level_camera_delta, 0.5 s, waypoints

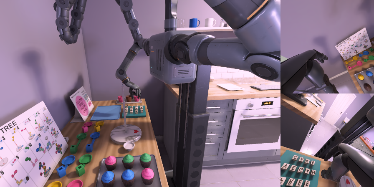R -52 385 1077, 1 100 0, 96 0 -29, 16, tips 16 24 124, 26 69 125, 6 44 75, -13 40 66. L -63 -22 281, 0 100 0, 97 0 23, 96, tips 17 13 122, 29 -106 123, 6 -107 125, -18 -107 121. Base. Camera 549, -1 31 95, 100 3 0

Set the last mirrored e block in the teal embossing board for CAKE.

done
